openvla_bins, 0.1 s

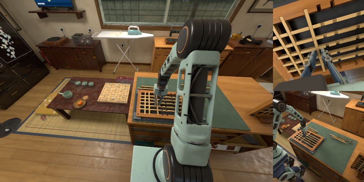R 178 103 773, 0 75 66, 100 5 -6, 20. Base. Head 5 48. Camera 695, 0 -67 -74

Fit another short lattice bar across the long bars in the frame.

128 127 127 128 128 128 37 128 128 128 128 128
